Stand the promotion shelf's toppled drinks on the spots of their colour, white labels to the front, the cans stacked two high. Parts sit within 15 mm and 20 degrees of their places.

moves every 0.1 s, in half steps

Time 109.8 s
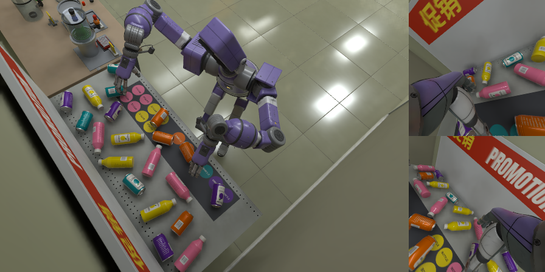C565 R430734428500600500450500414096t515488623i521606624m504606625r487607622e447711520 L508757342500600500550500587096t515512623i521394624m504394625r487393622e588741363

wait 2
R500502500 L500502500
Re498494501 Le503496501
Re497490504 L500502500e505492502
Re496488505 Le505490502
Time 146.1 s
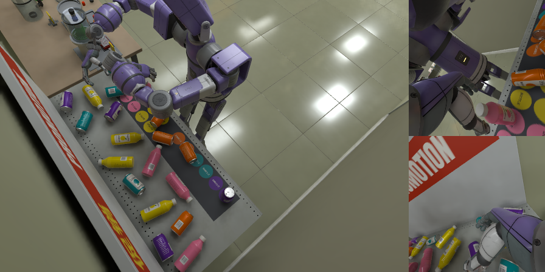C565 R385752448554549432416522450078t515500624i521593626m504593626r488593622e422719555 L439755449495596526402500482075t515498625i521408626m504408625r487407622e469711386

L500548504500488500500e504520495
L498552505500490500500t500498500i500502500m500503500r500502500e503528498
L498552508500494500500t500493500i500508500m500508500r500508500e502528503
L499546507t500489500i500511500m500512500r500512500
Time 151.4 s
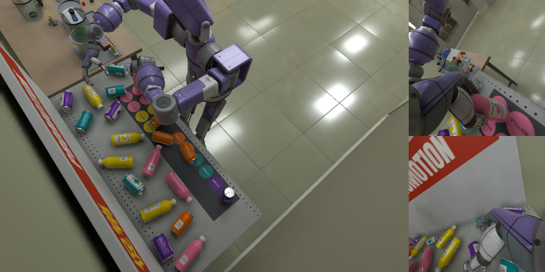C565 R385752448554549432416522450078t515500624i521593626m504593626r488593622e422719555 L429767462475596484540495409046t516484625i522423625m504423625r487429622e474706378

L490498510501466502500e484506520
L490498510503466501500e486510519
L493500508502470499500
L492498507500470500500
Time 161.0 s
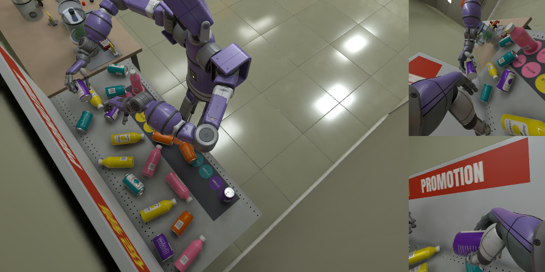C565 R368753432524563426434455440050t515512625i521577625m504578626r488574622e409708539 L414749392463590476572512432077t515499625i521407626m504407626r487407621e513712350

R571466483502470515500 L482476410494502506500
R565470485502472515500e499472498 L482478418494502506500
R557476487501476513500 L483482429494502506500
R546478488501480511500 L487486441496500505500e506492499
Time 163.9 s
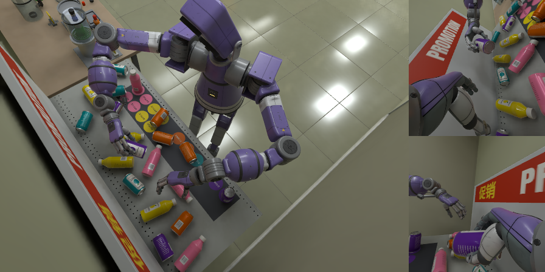C565 R439744353558569457499448415050t515512625i521577625m504578625r488574622e408700463 L482742306473585455594512467077t515499625i521407626m504407626r487407621e587710338

hold
hold
hold
R505498504501496506500
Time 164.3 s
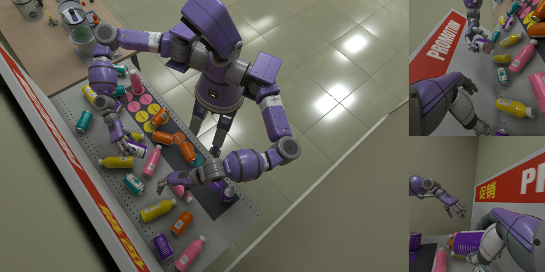C565 R439744353558569457499448415050t515512625i521577625m504578625r488574622e408700463 L482742305473585455594512467077t515499625i521407626m504407626r487407621e587710338

R513496507502492512500
R521494509504488519500e502480499
R526496513505484525500e503478496
R528498514505482529500e503476489
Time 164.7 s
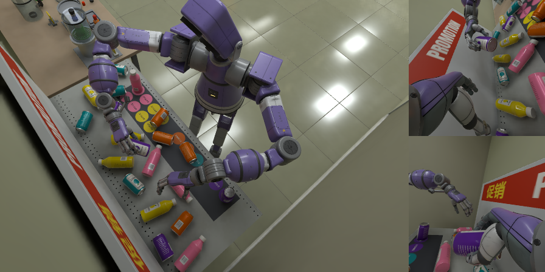C565 R443744355551578464514451414050t515512625i521577625m504578625r488574622e408696462 L482742305473585455594512467077t515499625i521407626m504407626r487407621e587710338

R534500511505480529500e503478485
R539504508503478530500e503480480
R542504506501476531500e503476477
R546508504499476531500e505476472
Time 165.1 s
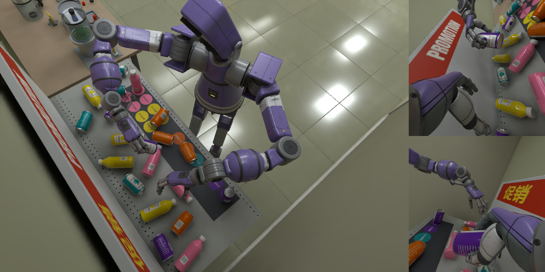C565 R449745357539588473535459416050t515512625i521577625m504578625r488574622e409691458 L482742305473585455594512467077t515499625i521407626m504407626r487407621e587710337

R549510502498476529500e504484470
R553512500495476528500e506486465
R554520498494474526500e508482457
R556518494493474524500e514472447
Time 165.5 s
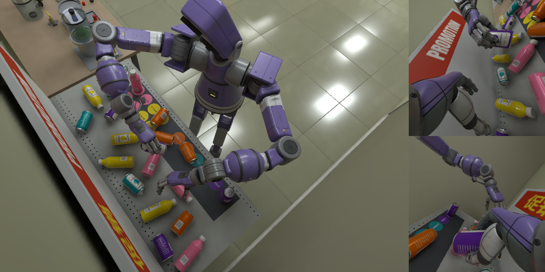C565 R461749357522595477561468427050t515512625i521578625m504578625r488574622e410687450 L482742305473585455594512467077t515499625i521407626m504407626r487407621e587710338

R562522493491472525500e517470440
R563524490490472524500
R566526486489472522500
R568530483486470519500
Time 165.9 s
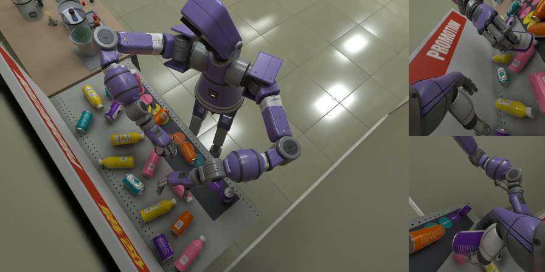C565 R474754354509596473579477444050t516512625i521578625m504578625r488574622e415681435 L482742305473585455594512467077t515499625i521407626m504407626r487407621e587710338

R570530482485470518500
R569530480485472515500
R568530478485474515500
R567530476486474512500
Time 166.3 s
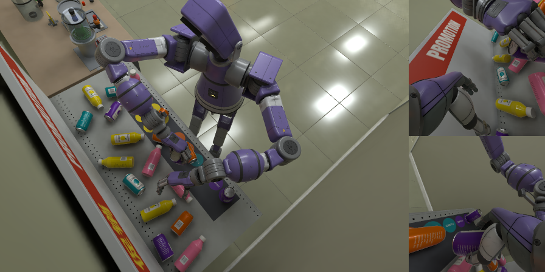C565 R487760350505594466591482462050t516512625i521578625m504578625r488574622e424678418 L482742305473585455594512467077t515499625i521407626m504407626r487407621e587710338

R565528477485472511500
R561526478486474508500
R559524479486476508500
R556524478486478508500
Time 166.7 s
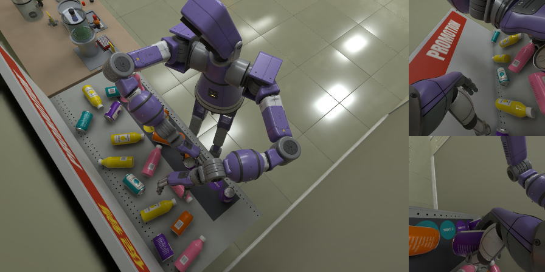C565 R501767344505590457598487483050t516512625i521578625m504578625r488574622e432682405 L482742305473585455594512467077t515499625i521407626m504407626r487407621e587710338

R556524478487478505500
R551522481487480505500
R547520481488480507500
R547518481490480506500
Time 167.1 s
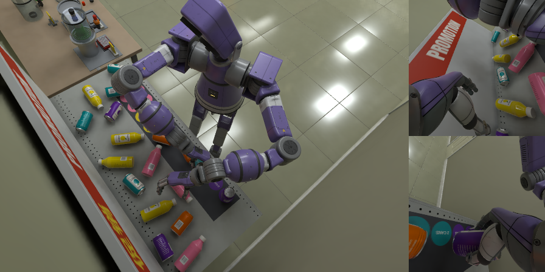C565 R515773338508585449600492502050t516512625i521578625m504578625r488574622e439689397 L482742305473585455594512467077t515499625i521407626m504407626r487407621e587710338

R543518483490484503500e518546479
R540518485490484503500e519542480
R538518486491484505500e522538481
R534518488493486504500e520538482
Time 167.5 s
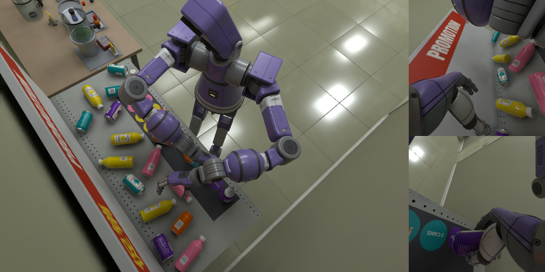C565 R524777334512582445599496515050t516512625i521578625m504578625r488574622e443699392 L482742305473585455594512467077t515499625i521407626m504407626r487407621e587710338

R532516487493488504500e519532485
R529518491493490504500e520532487
R523518492493492504500e517528490
R518522495497494502500e514526492
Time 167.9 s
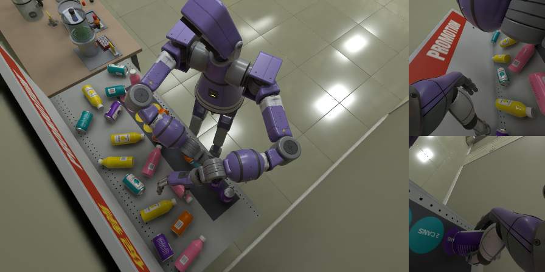C565 R530781332514580442597500523050t516512625i521578625m504578625r488574622e447706389 L483741305473585455594512467077t515499625i521407626m504407626r487407621e587710338

R511524499498496501500e510524494
R503520498e505518497
R500516500e504512500
R500514500t499531493i498483497m501490498r500497500e502510499
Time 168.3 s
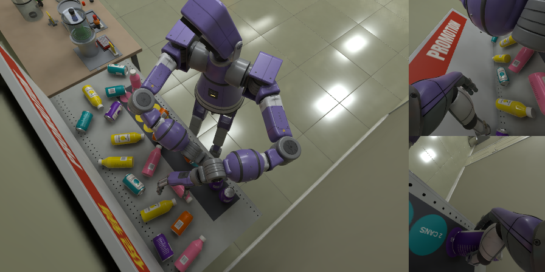C565 R532786331515580441597501525050t516512625i521578625m504578625r488574622e449710388 L482742305473585455594512467077t515499625i521407626m504407626r487407621e587710338

R500510500e502508499
Re500504500
hold
hold
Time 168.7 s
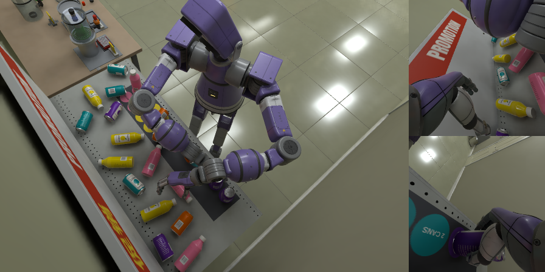C565 R532787331515580441597501525051t515513625i520578625m504579626r487574622e449712388 L483742305473585455594512467077t515499625i521407626m504407626r487407621e587710338

hold
R500500500500498500500t500523496i500487498m501492498
Rt500508500i500496500m500497500r500499500
R498500501500498500500t500499500i500501500m500501500r500501500
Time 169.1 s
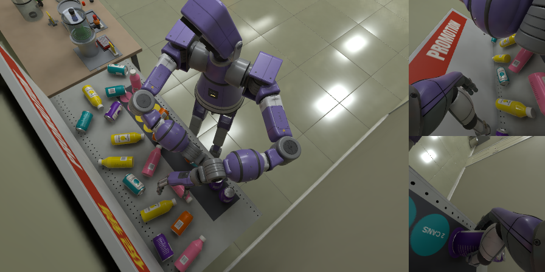C565 R532787331515580442597501526052t515511625i521578626m504579626r487575622e449713389 L482742305473585455594512467077t515499625i521407626m504407626r487407621e587710338

Rt500499500r500502500
Rt500499500i499502500m500502500r500502500
Rt500499500i500502500m500502500r500502500
R499494510t500496500i500505500m500505500r500506500
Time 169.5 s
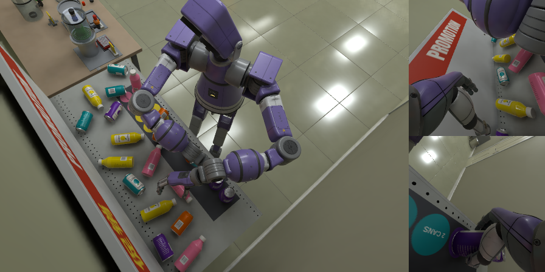C565 R532788331516580442596500526056t515509625i520580626m504581626r487577622e448713389 L482742305473585455594512467077t515499625i521407626m504407626r487407621e587710338

R496484521500502500500t500492500i500510500m500510500r500514500
R488470536498500501500t500491500i501511500m500511500r500515500
R483458544495494503500r500510499
R477442540487484505500t500498500
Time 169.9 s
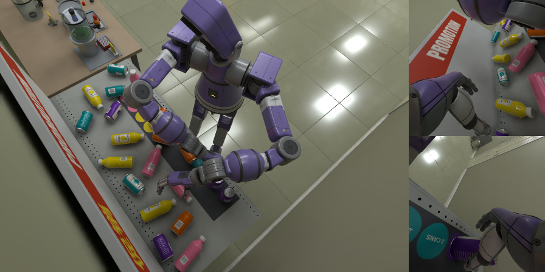C565 R529780339516578439596503529077t515500625i521592626m504593626r487593622e447699389 L483742305473585455594512467077t515499625i521407626m504407626r487407621e587710338

R473432533481476506500
R471424525477474508500
R472424520474474510500
R477426515471474509500
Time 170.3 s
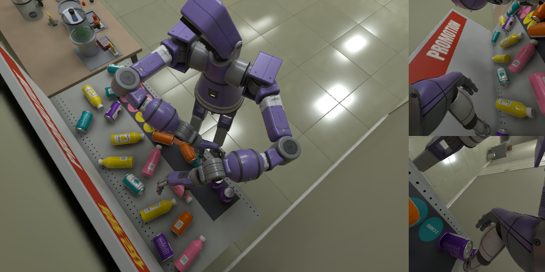C565 R523763344524567429588516545077t515501625i521593626m504593626r487593621e436693398 L482742305473585455594512467077t515499625i521407626m504407626r487407621e587710338

R478428514473476508500
R477428513471478509500
R478430510471478509500
R478428510471478509500
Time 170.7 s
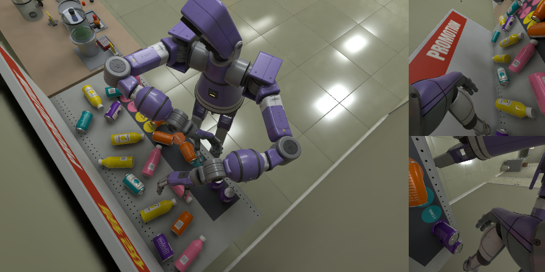C565 R518746347533552421577534554077t515501625i521593626m504593626r487593621e428690407 L482742305473585455594512467077t515499625i521407626m504407626r487407621e587710338

R478426510468480509500
R480428509468480509500
R482430508471480509500
R482428508471480509500
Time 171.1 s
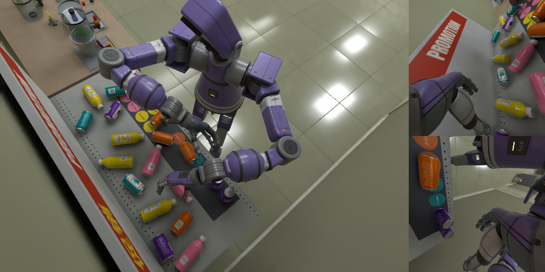C565 R514730349542536417565552555077t515501625i521593626m504593626r487593621e422688416 L482742305473585455594512467077t515499625i521407626m504407626r487407621e587710338

R481426506468480509500
R481428506468482509500
R483428507469482510500
R485424506469480510500
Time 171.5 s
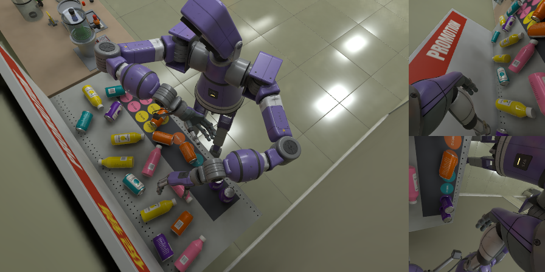C565 R511713351552519417552569549077t515501625i521593626m504593626r487593621e418687423 L482742305473585455594512467077t515499625i521407626m504407626r487407621e587710338

R485424506469480510500
R483424507469480510500
R485422506470480512500e496484518
R487426505472482511500
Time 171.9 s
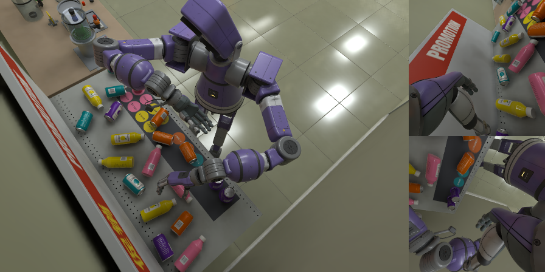C565 R508695352564507423539584539077t515501625i521593626m504593626r487593621e416685428 L482742305473585455594512467077t515499625i521407626m504407626r487407621e587710338

R490428506474482510500
R490438506478484510500
R493448504483488510500
R495458503486490508500
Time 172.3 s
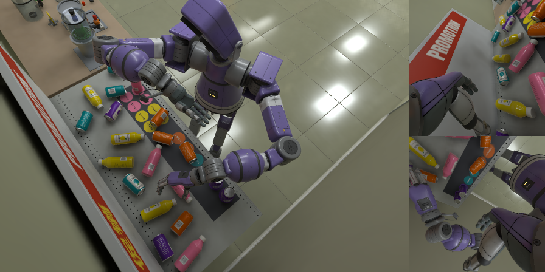C565 R506682354572501430528592529077t515501625i521593626m504593626r487593621e417683429 L482742305473585455594512467077t515499625i521407626m504407626r487407621e587710338

R497468504488492507500
R498484501493496504500
R498494501498498501500
hold
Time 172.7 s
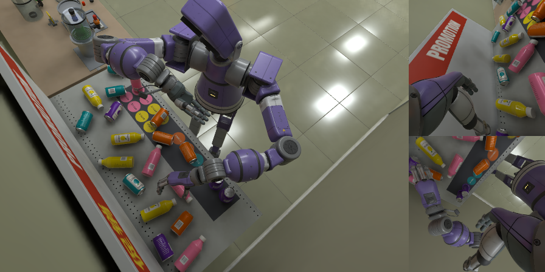C565 R506679355574500433525593526077t515501625i521593626m504593626r487593621e417682428 L482742305473585455594512467077t515499625i521407626m504407626r487407621e587710338

R500500500
hold
B498496500
B496490500
B493483501
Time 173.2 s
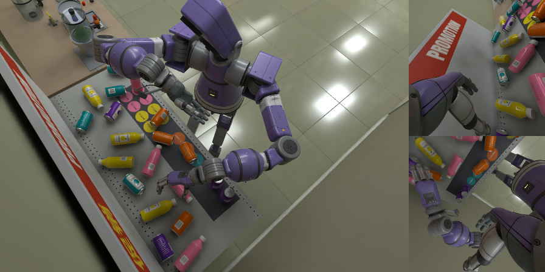C565 R505679355574500433524593527077t515501625i521593626m504593626r487593621e416682430 L482742306473585455594512467077t515499625i521407626m504407626r487407621e586710339

B490476501
B487471502
B486468502
B486467502
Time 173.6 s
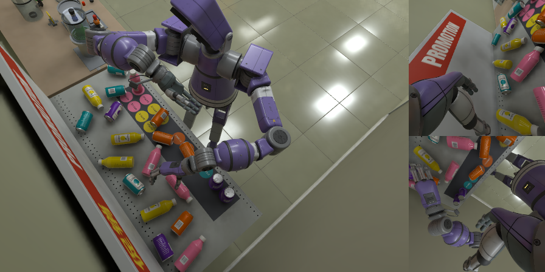C565 R498679364574500433525593527077t515501625i521593626m504593626r487593621e408682439 L475742315473585455594512468077t515499625i521407626m504407626r487407621e578710349

B486468501
B488471501
B490475501
B491480501
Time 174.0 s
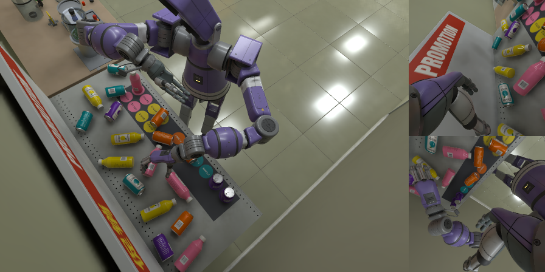C565 R487679377574499433525593526077t515501625i521593626m504593626r487593621e398682449 L464742327474585455594512468077t515499625i521407626m504407626r487407621e569710360

B494486501
B497493501
hold
hold
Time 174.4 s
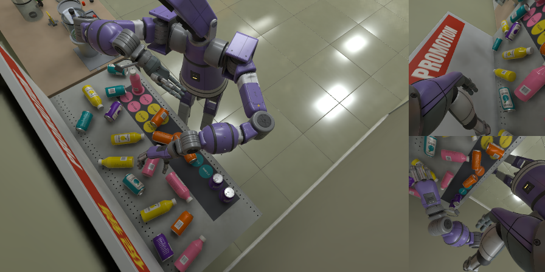C565 R485679380575499433525593527077t515501625i521593626m504593626r487593621e395682452 L462742331474585455594512468077t515499625i521407626m504407626r487407621e567710364

hold
hold
hold
hold
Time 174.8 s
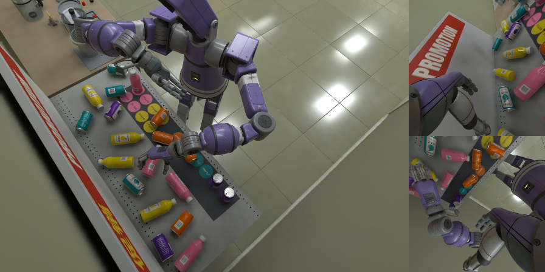C565 R485679380575500433524593527077t515501625i521593626m504593626r487593621e396682452 L462742330474585455594512468077t515499625i521407626m504407626r487407621e567710363

hold
L497514511t500501500m500501500
L491530525t500499500i500501500
L487548542t500492500i500504500m500502499
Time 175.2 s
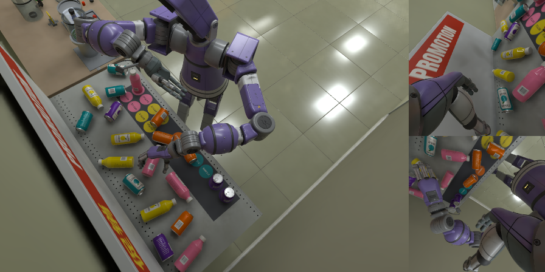C565 R485679379575500433524593527077t515501625i521593626m504593626r487593621e396682452 L461745333474585455594512468077t515500625i521408626m504407626r487407621e567711364

L483560551t500499500i500501500m500500499
L481568556t500493500i500504500m500503500
L480576559t500503500i500498500m500500501
L480576555
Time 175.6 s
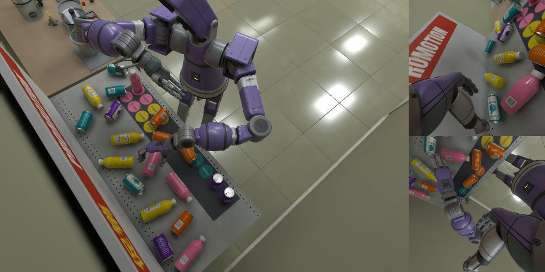C565 R485679379575500433524593527077t515501625i521593626m504593626r487593621e396682452 L458759344474585455594512468069t515494625i521411626m504409625r487407621e566718364

L482572549m500499500
L487562535
L490556526
L493546516
